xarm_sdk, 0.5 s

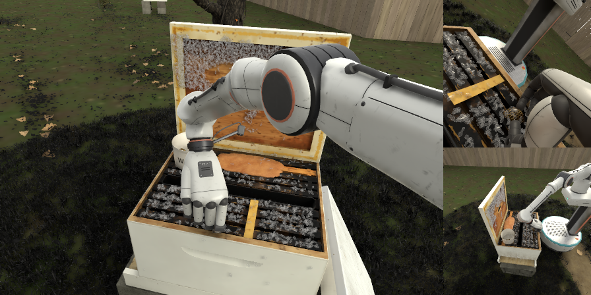R 502 387 635, 0 0 -100, -92 -39 0, 11, tips 24 43 154, 25 89 156, 9 61 105, -14 57 93, -30 56 84. Camera -20 262 1220, 82 17 -55, 22 -98 2
arm.set_servo_cartesian([502.4, 387.1, 634.9, 180.0, 0.1, -67.0])
arm.set_gripper_position(71)
arm.move_thumb(24.3, 42.6, 154.4)
arm.move_index(24.9, 89.2, 156.0)
arm.move_middle(8.7, 61.5, 104.6)
arm.move_ring(-14.0, 56.9, 93.3)
arm.move_little(-30.2, 55.6, 84.1)

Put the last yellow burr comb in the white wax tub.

arm.set_servo_cartesian([502.8, 386.8, 647.7, 180.2, 0.2, -67.0])
arm.set_gripper_position(0)
arm.move_thumb(25.0, 49.0, 152.7)
arm.move_index(25.9, 83.0, 154.0)
arm.move_middle(8.8, 61.6, 95.3)
arm.move_ring(-13.9, 57.4, 85.0)
arm.move_little(-29.3, 57.8, 77.0)
